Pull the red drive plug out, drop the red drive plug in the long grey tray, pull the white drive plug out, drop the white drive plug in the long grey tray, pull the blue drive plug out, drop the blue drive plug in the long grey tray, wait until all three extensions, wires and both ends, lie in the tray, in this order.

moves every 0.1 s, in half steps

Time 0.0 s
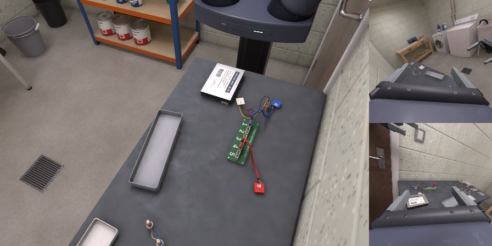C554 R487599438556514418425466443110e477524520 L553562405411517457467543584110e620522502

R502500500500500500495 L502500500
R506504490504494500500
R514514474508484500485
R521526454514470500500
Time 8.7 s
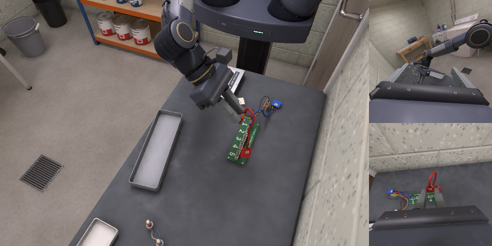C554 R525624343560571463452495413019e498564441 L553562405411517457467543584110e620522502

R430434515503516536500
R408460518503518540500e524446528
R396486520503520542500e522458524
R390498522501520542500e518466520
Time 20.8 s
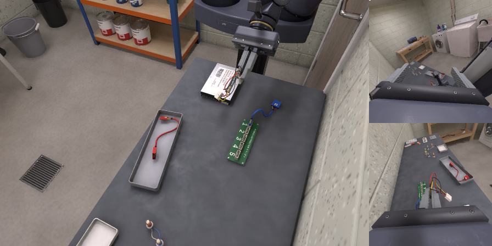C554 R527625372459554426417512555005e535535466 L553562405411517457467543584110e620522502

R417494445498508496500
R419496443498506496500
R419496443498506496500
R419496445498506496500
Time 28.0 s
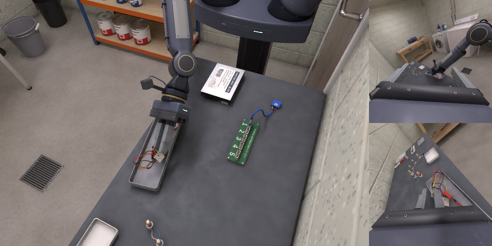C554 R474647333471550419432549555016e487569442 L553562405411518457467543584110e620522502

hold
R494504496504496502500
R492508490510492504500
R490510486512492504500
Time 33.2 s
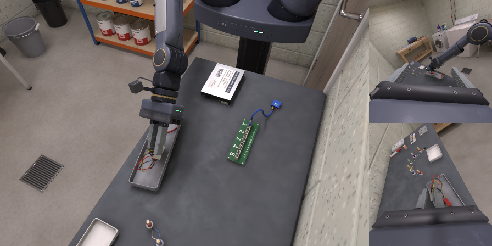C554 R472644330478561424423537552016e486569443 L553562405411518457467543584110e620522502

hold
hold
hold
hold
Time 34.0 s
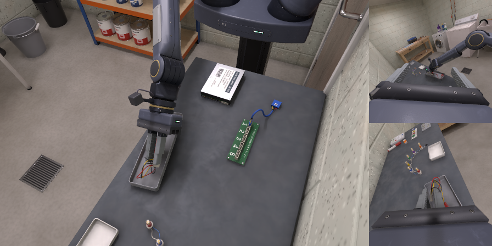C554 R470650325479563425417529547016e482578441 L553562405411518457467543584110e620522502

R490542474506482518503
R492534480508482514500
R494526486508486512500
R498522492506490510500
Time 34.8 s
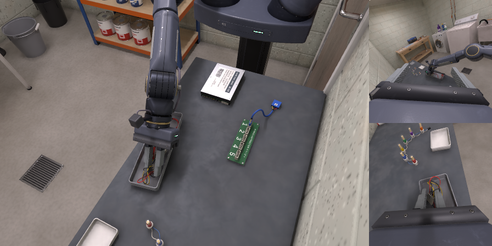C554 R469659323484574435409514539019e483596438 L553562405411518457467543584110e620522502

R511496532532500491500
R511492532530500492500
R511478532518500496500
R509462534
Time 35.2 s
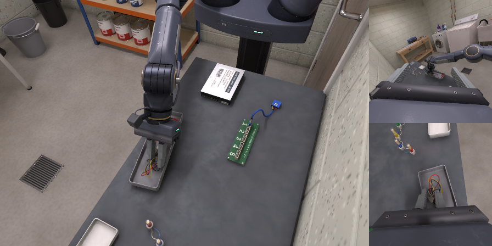C554 R471656330487585448409511541019e486596437 L553562405411518457467543584110e620522502

R507450538
R507448540
R509452536
R506460528
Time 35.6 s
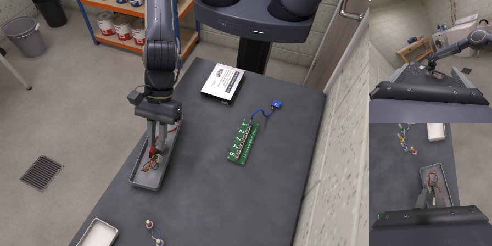C554 R473646337487585448409511541019e477580443 L553562405411517457467543584110e620522502

R504476518
R502488508
hold
hold
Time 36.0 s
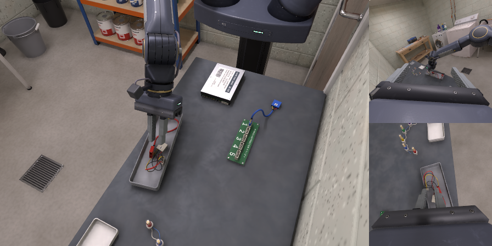C554 R473644338487585449409511541019e475576445 L553562405411518457467543584110e620522502

hold
hold
hold
R516498508498488500500
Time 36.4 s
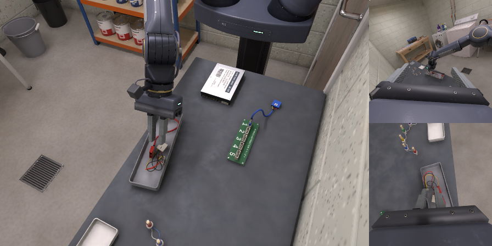C554 R473644338488585448409511540019e475576445 L553562405411518457467543584110e620522502

R534496515494474500503
R550494523490462500500e468476529
R566492529488452498504
R575492531486446498500
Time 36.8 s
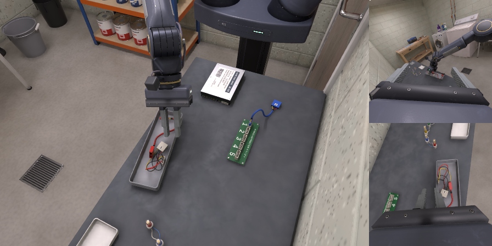C554 R485643343505581441401513510023e469572450 L553562405411517457467543584110e620522502

R579492535486442498506
R579492535486444498500
R579492535486444498500
R579492537486442500500
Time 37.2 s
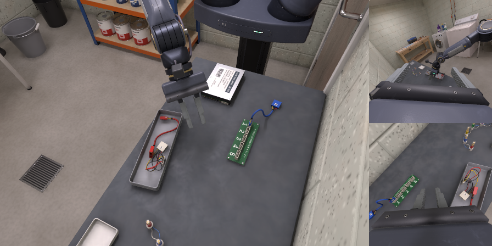C554 R502642350530574440406512468025e460576456 L553562405411518457467543584110e620522502

R581492539484442500503
R579492539484442498500
R579494539486442498500
R577494541486442498500
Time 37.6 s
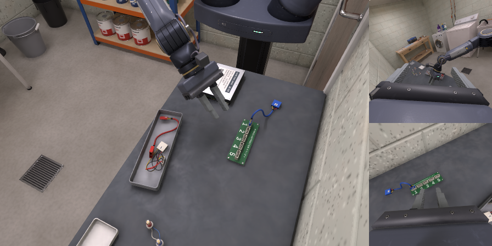C554 R519640358554568450428507431028e455588458 L553562405411518457467543584110e620522502

R577496541486444498503
R569512535488450500500
R558532527490458500500
R542554513494476500500
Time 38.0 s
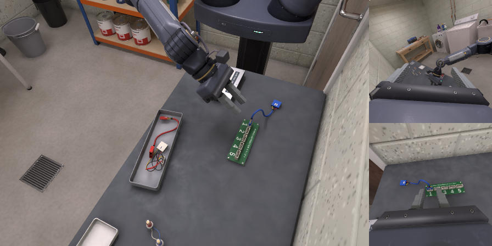C554 R532645364568564466455500411031e457600455 L553562405411518457467543584110e620522502

R528568504
R516556496
R514538496
R514526496
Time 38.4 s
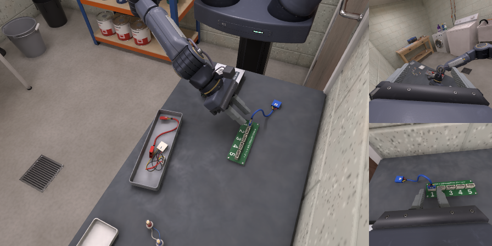C554 R536656363569564467456500410031e460608452 L553562405411518457467543584110e620522502

R512516494
R510510496
R506504500
hold
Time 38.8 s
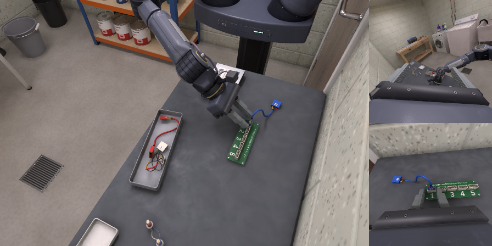C554 R538658362569564466456500410031e462610451 L553562405411518457467543584110e620522502

hold
R500498500
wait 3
R500500502
R498500502500500500469
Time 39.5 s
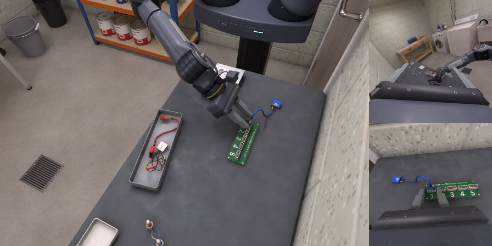C554 R538658362569564466456500410031e462610451 L553562405411518457467543584110e620522502

hold
hold
hold
hold
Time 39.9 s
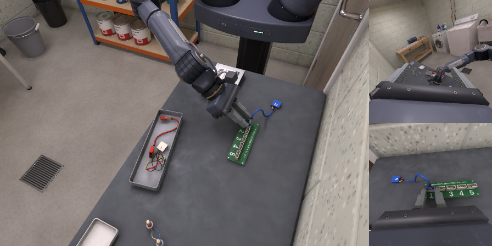C554 R537658362569564466456500410020e462610451 L553562405411518457467543584110e620522502

hold
hold
hold
R510498502
R514494498
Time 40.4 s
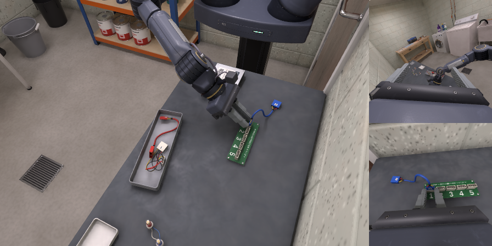C554 R538658362568565466456500410019e462610451 L553562405411518457467543584110e620522502

R514488500
R514482500
R512474500 L502498502
R512466500
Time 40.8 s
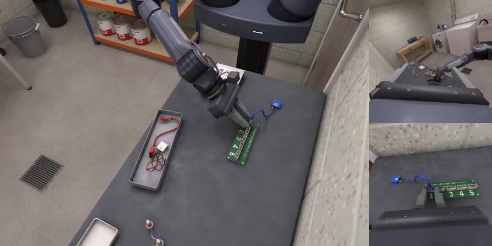C554 R538658362567567467456500410020e463608450 L553562405412518457467543584110e620522502

R512458500
R512446500
R512434500
R512422500
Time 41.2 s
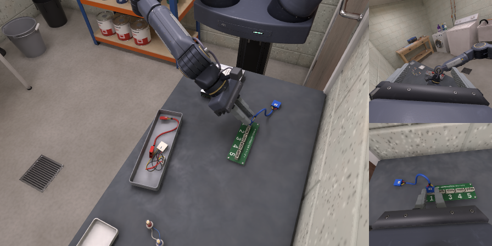C554 R539650361568565467456500410020e463605449 L553561405411517457467543584110e620523503

R498410506
R492446504
R496460502
R498466502 L502500500
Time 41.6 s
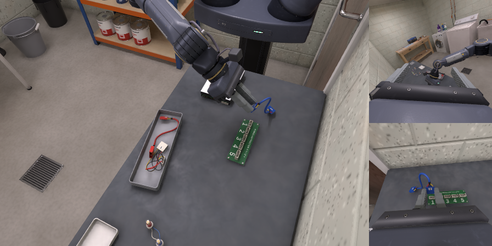C554 R538640362569564466456500410019e461600451 L553562405411518457467543584110e620522502

R498472504
hold
R500496502 L500498502
hold
hold
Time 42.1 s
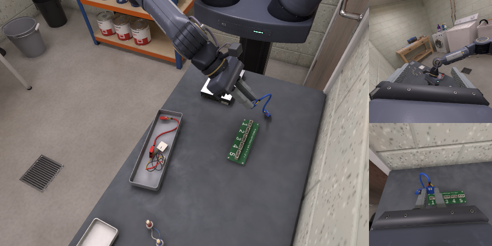C554 R538637362569564466456500410019e461598451 L553562405411518457467543584110e620522502

hold
R496480500504512494500e492480508
R492458498510524490500
R488434496516538486500
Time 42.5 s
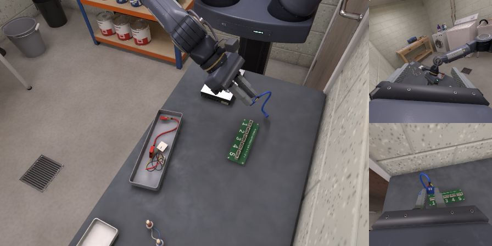C554 R536631361567563461446507416019e459594452 L553562405411518457467543584110e620522502

R484420492520548482500
R476422492522554480500
R468436491524554480500
R460464491530552484500
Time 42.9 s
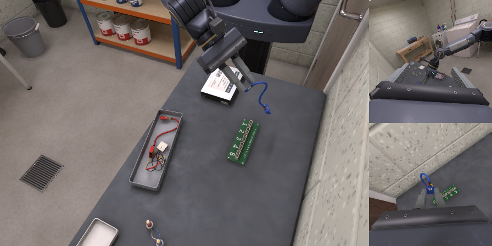C554 R531617359558561447421528446019e458578458 L553562405411517457467543584110e620522502

R454488491534552483500
R450498489534552485500
R448502491532552485500
R446502491532554485500
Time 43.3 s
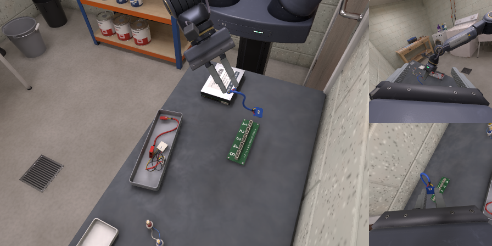C554 R520617357545569443412547488019e461566460 L553562405411518457467543584110e620522502

R448502491530554486500
R446500491526558488500
R446500491524558488500
R448500491522558488500
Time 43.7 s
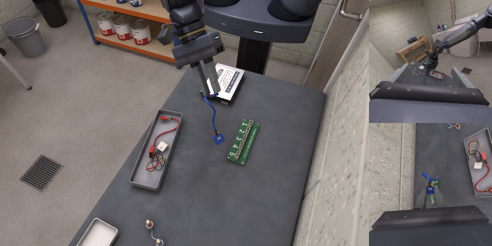C554 R508617355528576442422554533019e466557461 L553562405411518457467543584110e620522502

R448502491522560486500
R448502493518560486500
R448502493514560486500
R448500493514560486500e536480491
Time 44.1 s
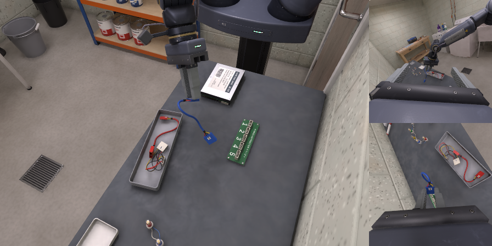C554 R497618353511582443452554569019e472552460 L553562405411518457467543584110e620522502

R448500493512560486500
R448500493510560486500
R452502495508554486500
R464500495504544488500
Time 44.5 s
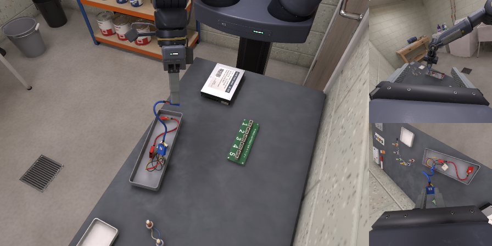C554 R486619351497585447490552585019e478550458 L553562405411518457467543584110e620522502

R476498496502530492500
R488498500502516496500
hold
hold
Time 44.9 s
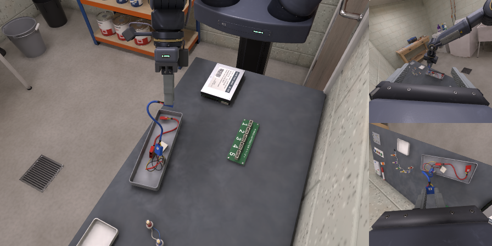C554 R484619350494586449501551586019e480550457 L553562405411518457467543584110e620522502

hold
hold
R490504484500502500500
R481514468500506500500
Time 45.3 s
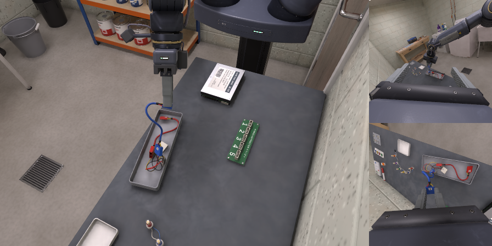C554 R482620348494586449502551586019e480552455 L553562405411517457467543584110e620522502

R477536462500508500500
R482556470498506500500
R490570492498504500500
R498574514
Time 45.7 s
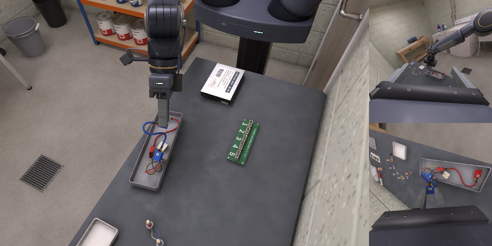C554 R479632343492586449505551586019e481561449 L553562405411518457467543584110e620522502

R505570532
R507564540
R505558542
R505554540
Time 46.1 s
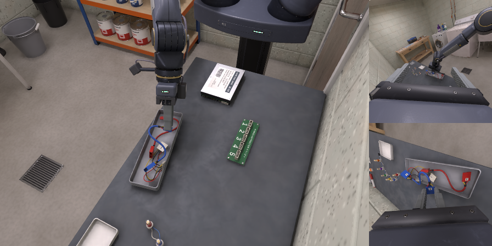C554 R480647351492586449505552586019e479560450 L553562405411518457467543584110e620522502

R505546534
R504538524e510498496
R506534520
R506528516
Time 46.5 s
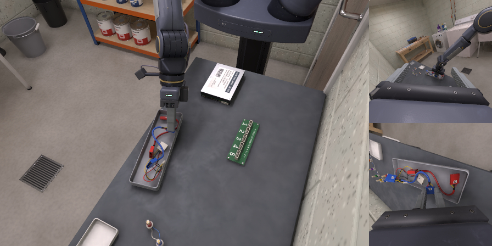C554 R481655356492586449505551586019e480559450 L553562405411518457467543584110e620522502

R504516510
hold
hold
hold
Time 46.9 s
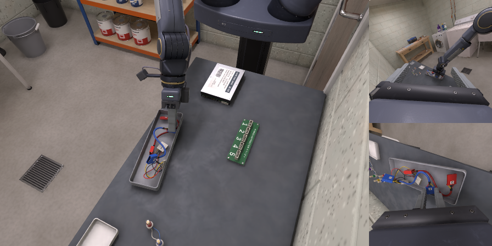C554 R482657357492586449505551586019e481560450 L553562405411518457467543584110e620522502

hold
hold
hold
R500478502500502500500
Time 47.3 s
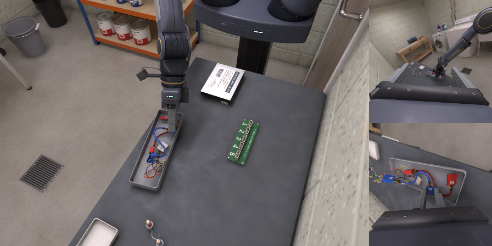C554 R482656357492586449505551586019e481560450 L553562405411518457467543584110e620522502

R498456504500506502500
R498434504500508504500
R498426500502510504500
R496412490502512504500
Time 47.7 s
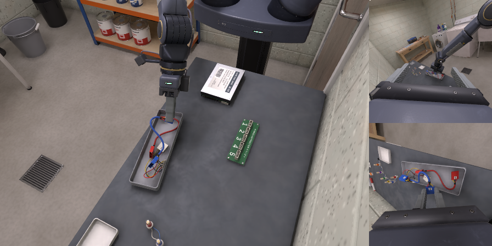C554 R481642357486586450510551586019e483553453 L553562405411517457467543584110e620522502

R492408480502514504500
R490412470502516504500
R487416462502516506500
R487432452502514506500
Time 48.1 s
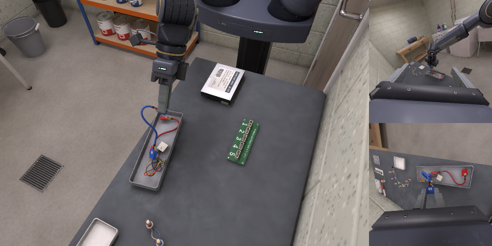C554 R478624349478586454518550585017e487551453 L553562405411518457467543584110e620522502

R485446444500514506500
R489466452500512504500
R494482472500508502500
R498492490
